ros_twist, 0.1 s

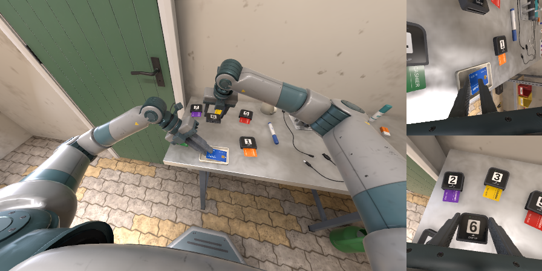R 654 59 66, 36 18 -92, 15 -98 -13, 69. L 459 58 31, 3 -68 -73, 3 -73 68, 20. Camera 133 16 490, 66 12 -74, 18 -98 0

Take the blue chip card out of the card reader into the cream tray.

right_twist: {linear: {x: -0.030, y: 0.028, z: -0.036}, angular: {x: -0.19, y: -0.32, z: 0.49}}
right_gripper: {position: 0.059}
left_twist: {linear: {x: 0.003, y: 0.082, z: 0.094}, angular: {x: 0.00, y: 0.00, z: 0.00}}
left_gripper: {position: 0.020}
